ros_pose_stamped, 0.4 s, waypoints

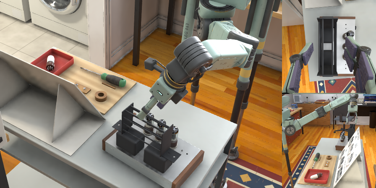R 823 18 241, -8 -42 -90, -98 18 0, 64. Base. Camera 1631 356 1037, -69 -32 -65, -45 89 4
pose: {position: {x: 0.8230, y: 0.0178, z: 0.2407}, orientation: {x: 0.625, y: -0.749, z: 0.139, w: 0.171}}
gripper: {position: 0.0636}
base: {forward: 0.0000, left: 0.0000, turn_left: 0.000}

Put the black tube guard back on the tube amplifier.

pose: {position: {x: 0.8264, y: 0.0182, z: 0.1598}, orientation: {x: 0.625, y: -0.749, z: 0.140, w: 0.166}}
base: {forward: -0.0001, left: 0.0002, turn_left: 0.000}
